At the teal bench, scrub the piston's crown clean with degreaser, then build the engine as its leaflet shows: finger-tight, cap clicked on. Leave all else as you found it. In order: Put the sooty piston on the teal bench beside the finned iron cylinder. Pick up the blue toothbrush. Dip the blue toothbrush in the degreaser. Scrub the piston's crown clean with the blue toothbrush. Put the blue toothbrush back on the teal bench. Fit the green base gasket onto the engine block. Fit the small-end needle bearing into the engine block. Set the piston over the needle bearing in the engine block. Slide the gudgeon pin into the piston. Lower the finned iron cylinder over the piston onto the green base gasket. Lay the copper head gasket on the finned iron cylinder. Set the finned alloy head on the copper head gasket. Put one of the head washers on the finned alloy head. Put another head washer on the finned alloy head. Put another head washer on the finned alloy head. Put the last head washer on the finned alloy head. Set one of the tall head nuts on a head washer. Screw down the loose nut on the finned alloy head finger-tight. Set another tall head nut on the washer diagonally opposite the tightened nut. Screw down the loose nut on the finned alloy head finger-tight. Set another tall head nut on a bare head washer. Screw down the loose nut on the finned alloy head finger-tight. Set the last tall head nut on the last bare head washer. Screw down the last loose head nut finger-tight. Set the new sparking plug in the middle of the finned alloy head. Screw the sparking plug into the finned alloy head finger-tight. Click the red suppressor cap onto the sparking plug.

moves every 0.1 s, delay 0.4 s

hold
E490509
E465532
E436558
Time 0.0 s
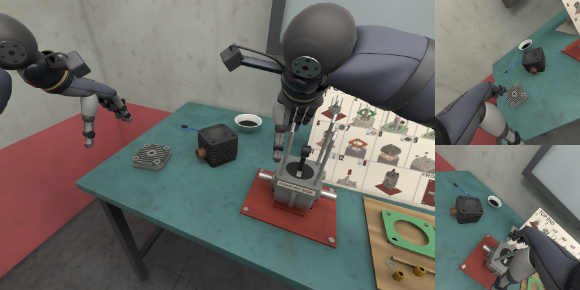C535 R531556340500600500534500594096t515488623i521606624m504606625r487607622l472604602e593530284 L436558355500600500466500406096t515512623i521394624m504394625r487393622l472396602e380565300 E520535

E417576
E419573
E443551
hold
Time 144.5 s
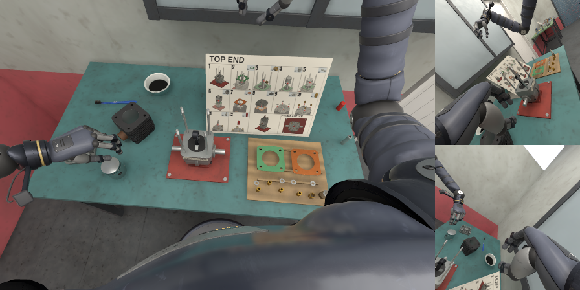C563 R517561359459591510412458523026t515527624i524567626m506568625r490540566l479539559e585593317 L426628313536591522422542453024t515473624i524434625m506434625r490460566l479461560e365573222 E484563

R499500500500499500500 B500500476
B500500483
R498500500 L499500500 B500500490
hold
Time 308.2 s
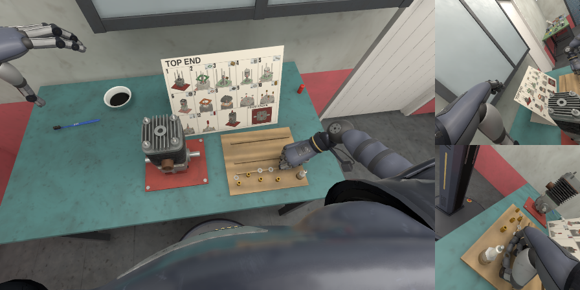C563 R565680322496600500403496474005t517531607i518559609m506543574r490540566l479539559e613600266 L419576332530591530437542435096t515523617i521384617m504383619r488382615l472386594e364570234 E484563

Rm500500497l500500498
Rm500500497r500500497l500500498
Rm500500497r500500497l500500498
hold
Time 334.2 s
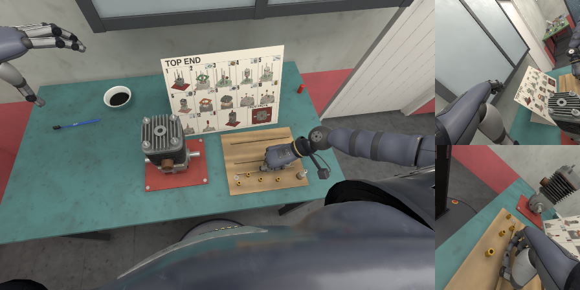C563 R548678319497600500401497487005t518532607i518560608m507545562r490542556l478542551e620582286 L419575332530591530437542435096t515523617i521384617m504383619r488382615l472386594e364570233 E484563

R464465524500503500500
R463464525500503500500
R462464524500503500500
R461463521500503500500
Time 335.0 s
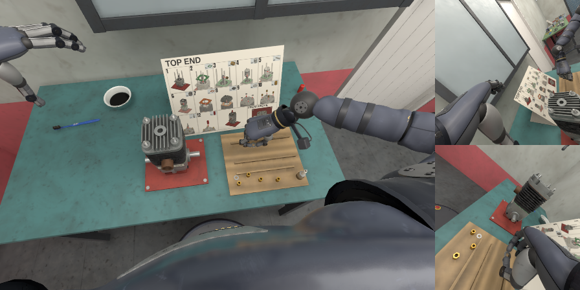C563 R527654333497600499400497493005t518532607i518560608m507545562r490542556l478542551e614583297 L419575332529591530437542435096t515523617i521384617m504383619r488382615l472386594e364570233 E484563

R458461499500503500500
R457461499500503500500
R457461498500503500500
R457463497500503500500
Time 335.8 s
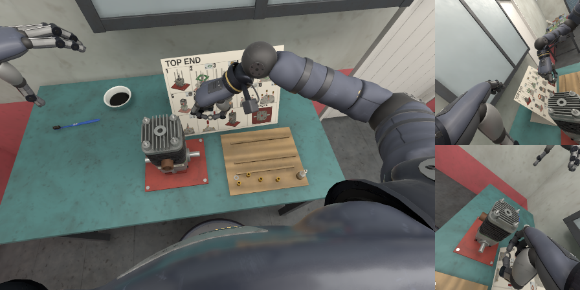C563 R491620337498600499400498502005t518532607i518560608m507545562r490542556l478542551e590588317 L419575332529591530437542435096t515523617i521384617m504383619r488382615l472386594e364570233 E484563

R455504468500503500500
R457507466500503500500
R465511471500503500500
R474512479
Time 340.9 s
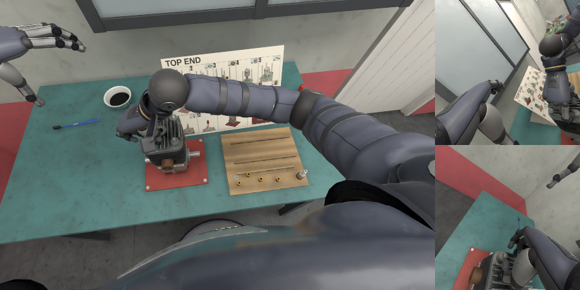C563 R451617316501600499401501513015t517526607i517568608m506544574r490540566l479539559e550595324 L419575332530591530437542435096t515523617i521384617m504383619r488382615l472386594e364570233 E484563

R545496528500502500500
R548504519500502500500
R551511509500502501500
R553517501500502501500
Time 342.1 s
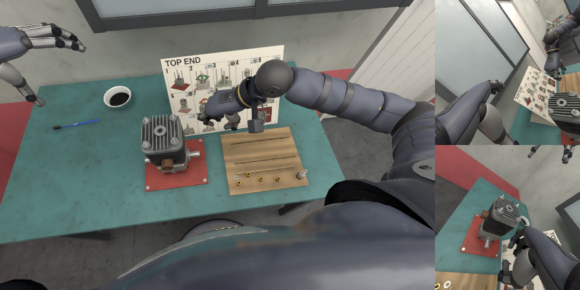C563 R501626330499600500402498521015t517526607i517568607m506544574r490540566l479539559e601587310 L419575332530591530437542435096t515523617i521384617m504383619r488382615l472386594e364570233 E484563

R517552479501502500500
R517552479501502500500
R515547482500502501500
R510539487500502501500
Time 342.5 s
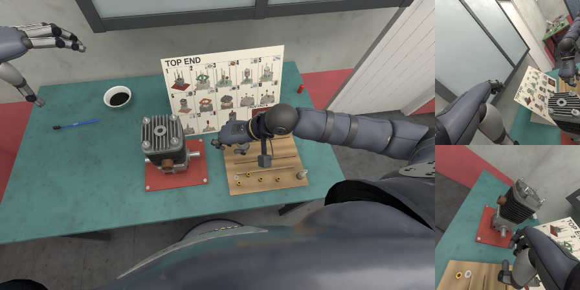C563 R509648321498600500403498525015t517526607i517568607m506544574r490540566l479539559e609590297 L419575332530591530437542435096t515523617i521384617m504383619r488382615l472386594e364570233 E484563

R506526493
R502511497
hold
hold
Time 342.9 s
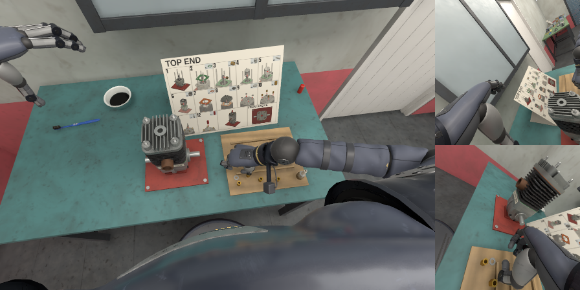C563 R515669313497600500404497527015t517526607i517568607m506544574r490540566l479539559e612593288 L419575332530591530437542435096t515523617i521384617m504383619r488382615l472386594e364570234 E484563

hold
hold
R499504500
R499508500
R499513500
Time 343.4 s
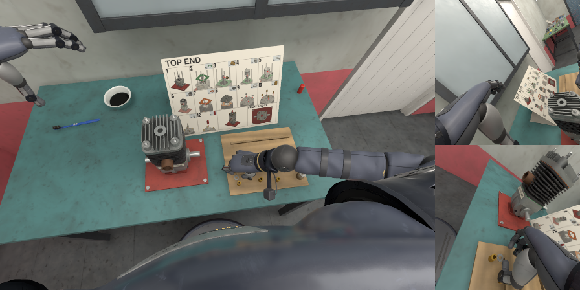C563 R516674312497600501404497528015t517526607i517568607m506544574r490540566l479539559e612595285 L419575332530591530437542435096t515523617i521384617m504383619r488382615l472386594e364570233 E484563

R500515500
R500515500
R500512499
R500508500
R500505500
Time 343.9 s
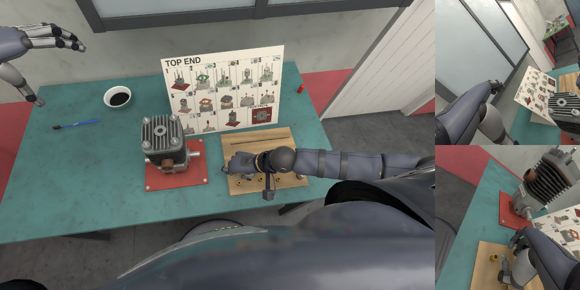C563 R516677312497600501404497528015t517526607i517568607m506544574r490540566l479539559e610597285 L419575332530591530437542435096t515523617i521384617m504383619r488382615l472386594e364570233 E484563

hold
hold
R500501500
hold
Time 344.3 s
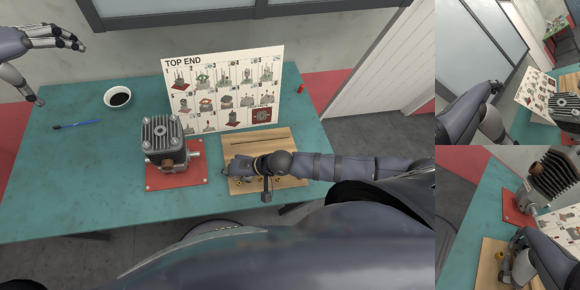C563 R516682312497600501404497528015t517526607i517568607m506544574r490540566l479539559e609599285 L419575332530591530437542435096t515523617i521384617m504383619r488382615l472386594e364570233 E484563

hold
Rt500505500i500495500
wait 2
Ri500495500
hold
Rt500502500i500495500
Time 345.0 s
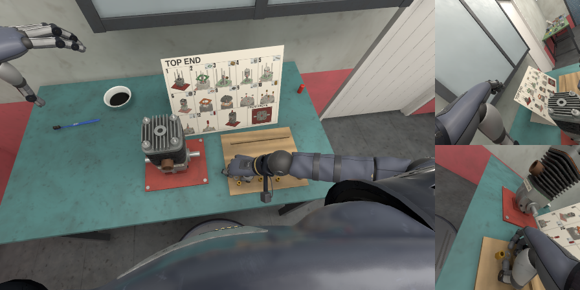C563 R516682312497600501404497528012t517528606i517565608m506544574r490540566l479539559e609599285 L419575332530591530437542435096t515523617i521384617m504383619r488382615l472386594e364570234 E484563

Rt500503500i500495500
Rt500499500i500499500
Rt501502499i501497498m500500499r500500499l500500499
Rt501504498i501496497m500500497r500500497l501500497
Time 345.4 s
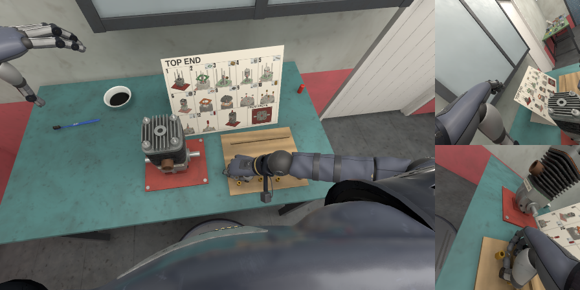C563 R516682312497600501404497528006t517531606i518560608m506544574r490540566l479539559e609599285 L419575332530591530437542435096t515523617i521384617m504383619r488382615l472386594e364570234 E484563

hold
R500499500m500500497r500500497l501501497
R499498500m500500497r500500497
R498494499m500500497l500500498
R497489498t499501499i500496499m500500497r500500497l500500498
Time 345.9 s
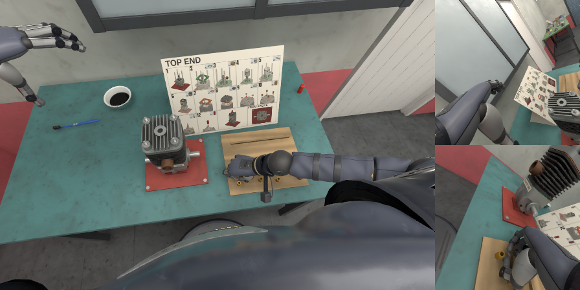C563 R516682312497600501404497528005t518532606i518560608m506544572r490540564l479539557e609599285 L419575332530591530437542435096t515523617i521384617m504383619r488382615l472386594e364570233 E484563

R497485500500499500500t499500499i500497499m500500497
R496480503500496500500m500500499r500501499
R494474509500492500500
R492466515500487499500m500500501l500500501
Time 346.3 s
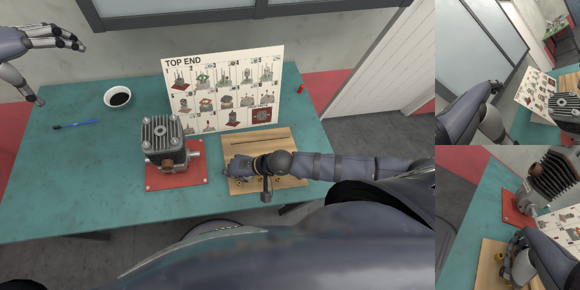C563 R515681312497600501404497528005t518532607i518560608m506544568r490540561l479540555e609599284 L419575332530591530437542435096t515523617i521384617m504383619r488382615l472386594e364570233 E484563

R490459520500483499500t500502499i500497499m500500501
R489455524500479499500
R488452526500477499500
R488451527499477500500t500503499i501495498
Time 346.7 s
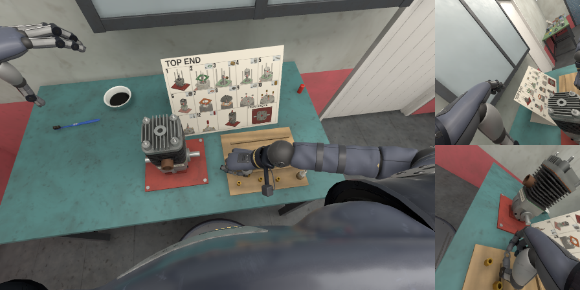C563 R513671314497600501402497520006t517531606i518560608m506544567r490541560l479540554e610596289 L419575332530591530437542435096t515523617i521384617m504383619r488382615l472386594e364570234 E484563

R486450525499477500500m500501499r500501499l500500499
R482450522500476500500t500503498i501494497m500501498r500501498l500501498
R478452517500476499500t501504497m500501497
R473453512500477499500r500501498l500501498
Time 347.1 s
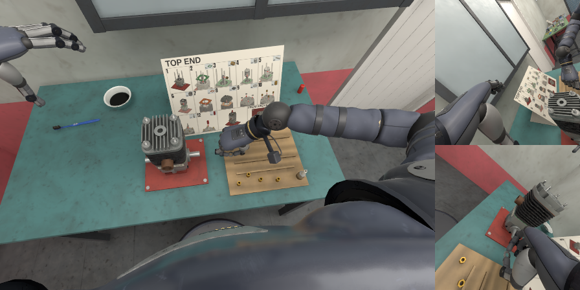C563 R508651324498600501401498489005t517532606i518560608m506544567r490541560l478540554e607586304 L419575332529591530437542435096t515523617i521384617m504383619r488382615l472386594e364570233 E484563

R469454508500477499500m500500498
R467456505500477499500t500502498i501496498
R466463499500478499500m500500501r500500501l501500501
R466473490500478499500t499501499m500499503r500499502l501499502
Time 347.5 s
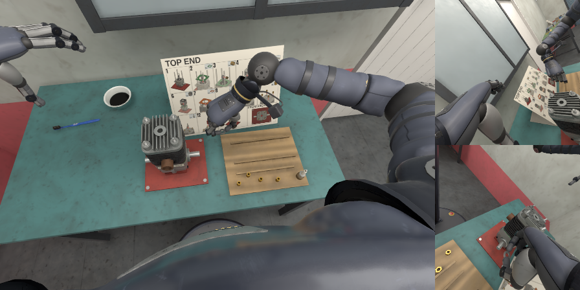C563 R500631333498600500411499455006t518532607i518560608m506545565r490542558l478541552e597582317 L419575332529591530437542435096t515523617i521384617m504383619r488382615l472386594e364570233 E484563

R465486479500477499500r500499502l501499502
R464499469500477500500m500500503r500499502l500499502
R467508467500480500500
R475512472500484500500
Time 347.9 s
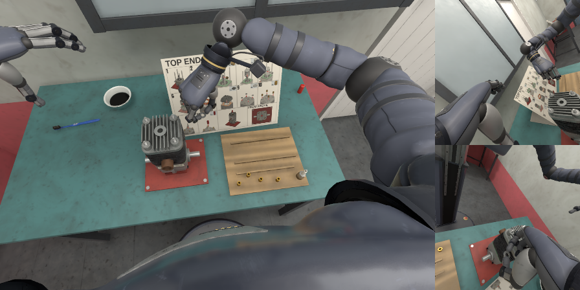C563 R486613334499600500430499428005t518532607i518560609m506545564r490543558l478541552e577578329 L419575332529591530437542435096t515523617i521384617m504383619r488382615l472386594e364570233 E484563

R485513481500490500500
R494512492500496500500
R499507499
R501503500
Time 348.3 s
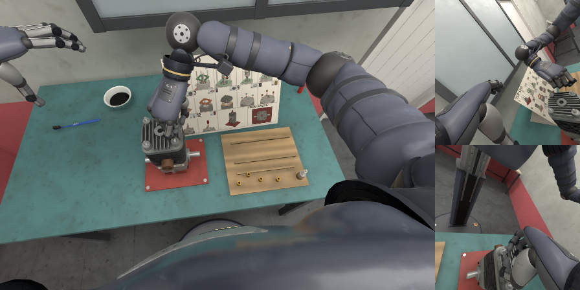C563 R472613321500600500457500410005t517532607i518560608m506544568r490541560l478540554e557578334 L419575332529591530437542435096t515523617i521384617m504383619r488382615l472386594e364570234 E484563

hold
hold
Rt500502498m500500499
hold
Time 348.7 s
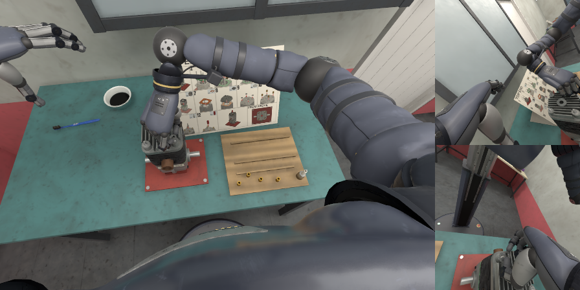C563 R469617318500600500462500407005t517532607i518560608m506544568r490541560l478540554e551580333 L419575332530591530437542435096t515523617i521384617m504383619r488382615l472386594e364570233 E484563

hold
hold
R500500500501500499500
R499501501502500498500e497494503
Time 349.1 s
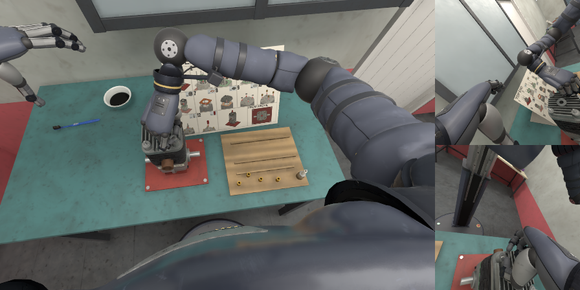C563 R469618318500600500462500407005t517532607i518560608m506544567r490541560l478540554e552581333 L419575332530591530437542435096t515523617i521384617m504383619r488382615l472386594e364570233 E484563

R499502501
R500503500
R501504500
R501504500
R500505500
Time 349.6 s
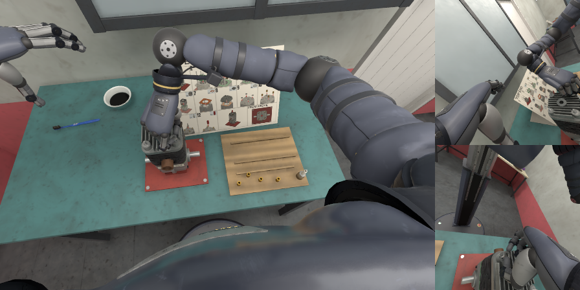C563 R469618318501600501462502407005t517532607i518560608m506544567r490541560l478540554e551579333 L419575332530591530437542435096t515523617i521384617m504383619r488382615l472386594e364570233 E484563

R500505500
R500505500
R500504500
hold
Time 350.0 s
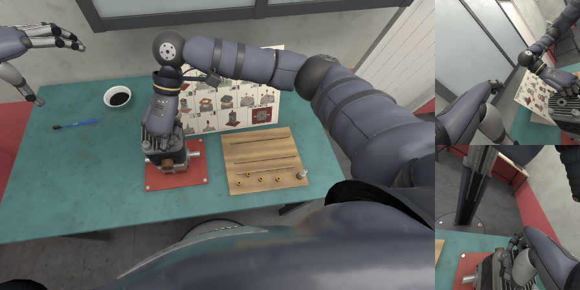C563 R469619318502600501462502407005t517532607i518560608m506544567r490541560l478540554e551580333 L419575332530591530437542435096t515523617i521384617m504383619r488382615l472386594e364570233 E484563

hold
hold
Rt500501499i500498499
Rt500500501i500499500
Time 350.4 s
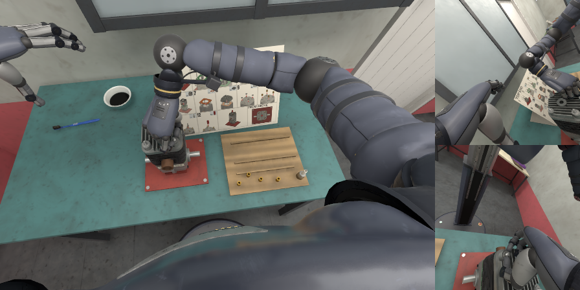C563 R469621319502600502462502407005t517532607i518560608m506544567r490541560l478540554e551581333 L419575332530591530437542435096t515523617i521384617m504383619r488382615l472386594e364570234 E484563

Rt500498500i500502500
Rt500496501i500503500
Rt500495500i499507500m500500502r500500501l500500501
Rt500498499i499505499m500499504r500500502l500500502
Rm500499505
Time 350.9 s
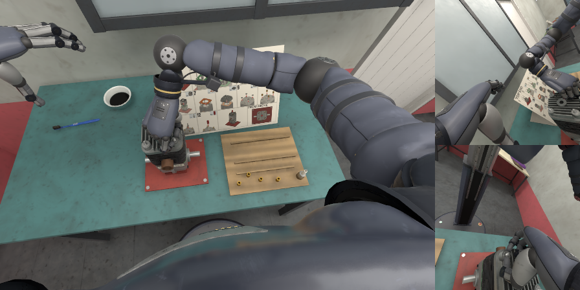C563 R469621318502600502462502407006t517531607i518560609m506544567r490541560l478540554e551581333 L419575332530591530437542435096t515523617i521384617m504383619r488382615l472386594e364570234 E484563

Rm500500504r500500502l500500502
Rm500500503r500500502
Rm500500502l500500502
Rr499500502
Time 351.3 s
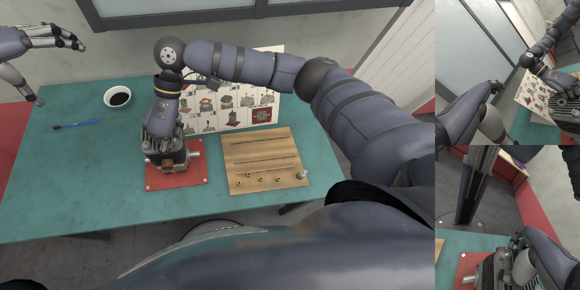C563 R469621318502600501462502407013t517527607i517566608m506544570r490541561l478540556e551581333 L419575332530591530437542435096t515523617i521384617m504383619r488382615l472386594e364570233 E484563

Ri500499500
Rl501500501
R500497500r500499501
R500492500l501499501
R500483499
R500474500r500500501
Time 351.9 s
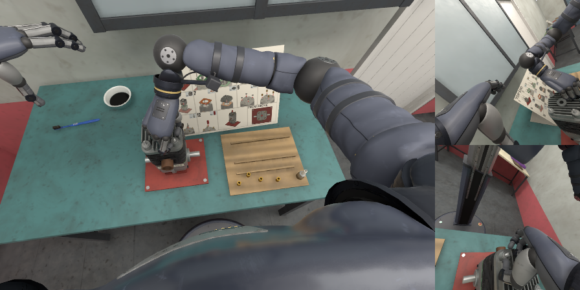C563 R469621318502600501462502407012t517528606i517566608m506543574r490541565l478540558e551581333 L419575332530591530437542435096t515523617i521384617m504383619r488382615l472386594e364570233 E484563

R500473500
R500480499
R500489500
hold
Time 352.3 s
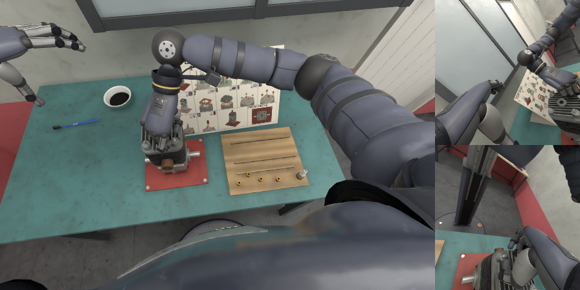C563 R469616318502600501462502407012t517528606i517566608m506543574r490540566l479539560e551579333 L419575332530591530437542435096t515523617i521384617m504383619r488382615l472386594e364570233 E484563

R501499500
hold
hold
R500500500t500500501i499501502
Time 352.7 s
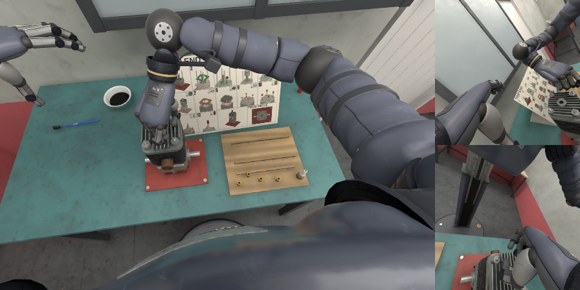C563 R469609318502600502462502407012t517528606i517566608m506543574r490540566l479539560e550576335 L419575332530591530437542435096t515523617i521384617m504383619r488382615l472386594e364570234 E484563

Rt501494509i498509511
Rt501479517i497524517
Rt501470516i499531513
Rt498469507i500524504
Ri501515498
Rt497491498
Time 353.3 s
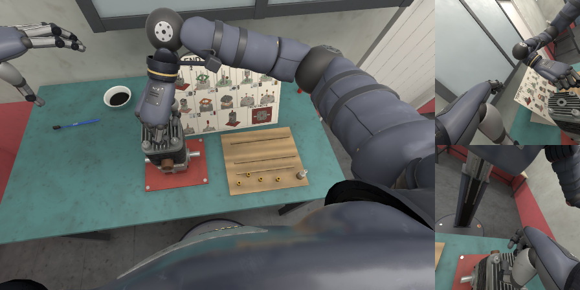C563 R469609318502600501462502407019t518524612i516573616m506543574r490540566l479539560e551575335 L419575332530591530437542435096t515523617i521384617m504383619r488382615l472386594e364570233 E484563

hold
Ri500501500
Rt500499500
hold
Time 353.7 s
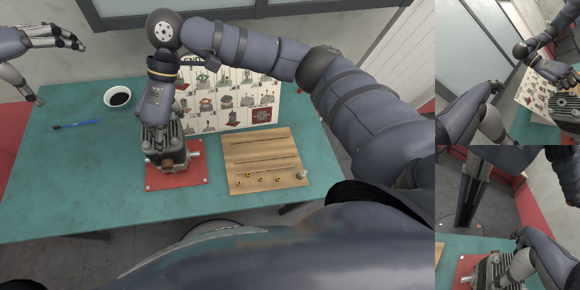C563 R469609318502600501462502407068t516490624i515604624m506543574r490540566l479539560e550575335 L419575332530591530437542435096t515523617i521384617m504383619r488382615l472386594e364570233 E484563

hold
R506502505500504500500t500512502i500492502
R513504511500508500500t500513502i500488502
R524507520500515500500t500513501i500487501
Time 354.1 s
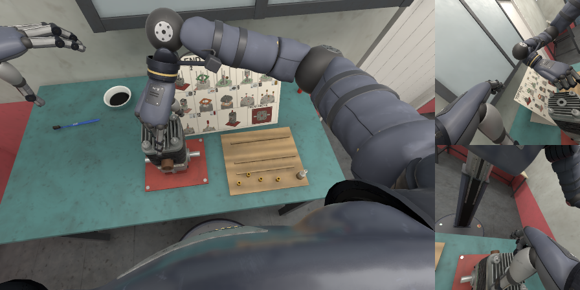C563 R469609318502600501462502407072t515488623i515606623m506543574r490540566l479539560e551575335 L419575332530591530437542435096t515523617i521384617m504383619r488382615l472386594e364570233 E484563

R534511528500522500500i500488500
R540517528500527501500i500489500e557504487
R542523521500528501500t500501498i500488500e559504482
R540530511500528501500t500502498i500488500
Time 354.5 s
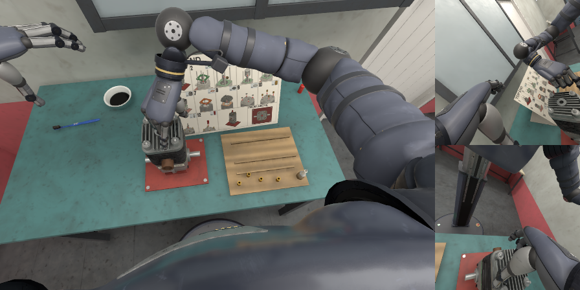C563 R473610321502600501455502411057t515498625i515596626m506543574r490540566l479539560e555576335 L419575332530591530437542435096t515523617i521384617m504383619r488382615l472386594e364570234 E484563

R538535502500528500500t500508499i500488500
R537539494501528500500t500511500i500488500
R536542489501528500500t500512500i500495500
R532544484500528501500t500511500i500495500
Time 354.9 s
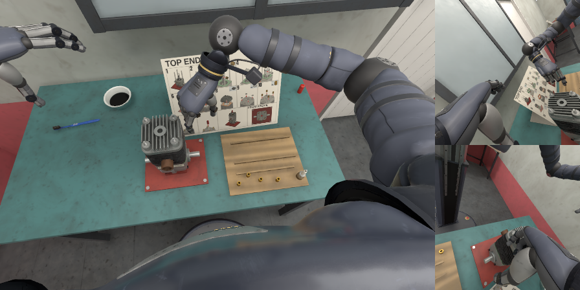C563 R489618332502600501424502435043t515504625i515581626m506543574r490540566l479539560e577578329 L419575332530591530437542435096t515523617i521384617m504383619r488382615l472386594e364570233 E484563

R527543478500528501500t500510500
R521542471501527500500t500503500i500498500
R517542466501527500500t500510498i501487497m500500499r500500499l500500499
R515542464500528501500t500503500i500499500m500500501r501500500l501500500
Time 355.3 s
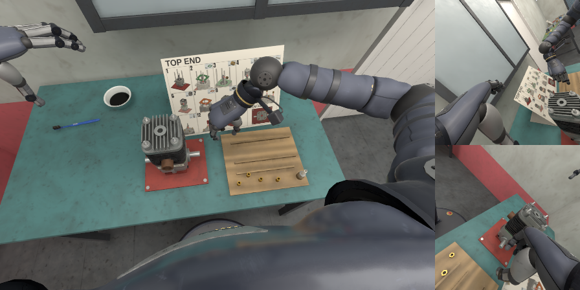C563 R505636329502600500404502472025t515516624i515569626m506543574r490540566l479539560e599581315 L419575332530591530437542435096t515523617i521384617m504383619r488382615l472386594e364570233 E484563

R514540465500527501500i500501500m500500501l501500500
R510535473501521501500t499500501i499506501l500500501
R506527483501513500500t500501500r499500500
R503516493501506500500
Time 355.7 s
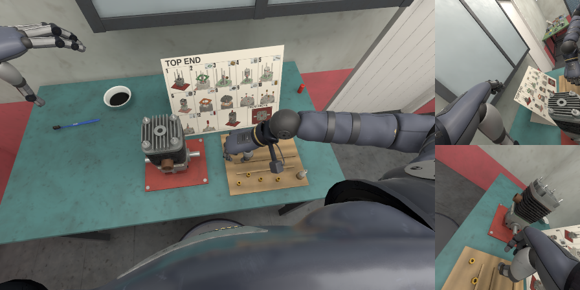C563 R514654316501600500401501513011t515526624i516561624m506543573r490540566l479539559e612584300 L419575332530591530437542435096t515523617i521384617m504383619r488382615l472386594e364570233 E484563

hold
Rl500500499
R500500500
hold
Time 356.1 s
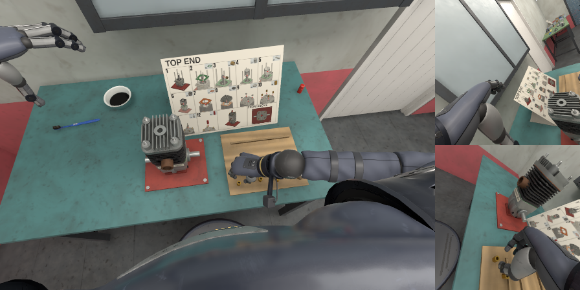C563 R518667306500600500408500538013t515527624i515566625m506543575r490540566l479539560e615591285 L419575332530591530437542435096t515523617i521384617m504383619r488382615l472386594e364570234 E484563

hold
hold
R500506500500501499500
R500513500
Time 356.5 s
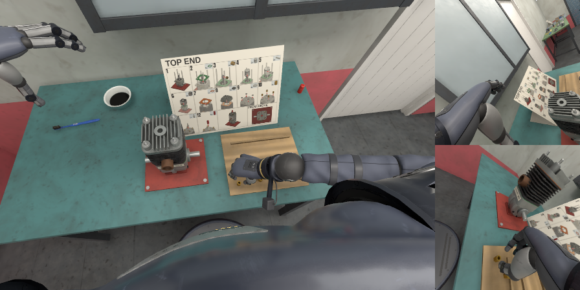C563 R518668306500600500408500539012t515527624i515566625m506543575r490540566l478539559e615592284 L419575332530591530437542435096t515523617i521384617m504383619r488382615l472386594e364570233 E484563

R500517499
R500518499
R500514500
R500508500
R500503500
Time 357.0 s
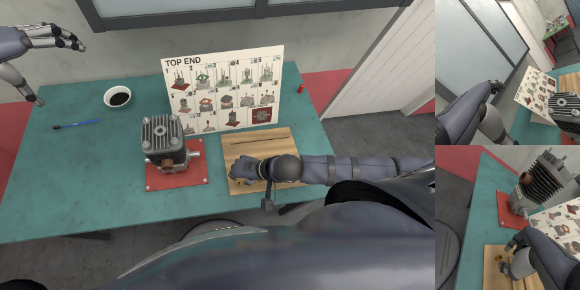C563 R518671306501600500408500540012t515527624i515566625m506543575r490540566l478539559e614594283 L419575332530591530437542435096t515523617i521384617m504383619r488382615l472386594e364570233 E484563

hold
hold
R500500500t500504500i500496500
R500500500499500500500i500495500
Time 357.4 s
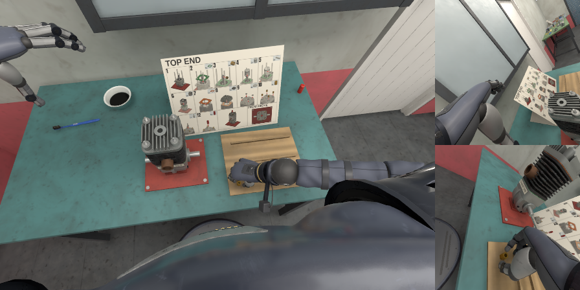C563 R518676306501600500408500540012t515527624i515566625m506543575r490540566l478539559e612596282 L419575332530591530437542435096t515523617i521384617m504383619r488382615l472386594e364570233 E484563

Rt500504500i501495500
Rt500504500i501495500
Ri501495500
Rt500504500i500495500
Rt500501499i500498499
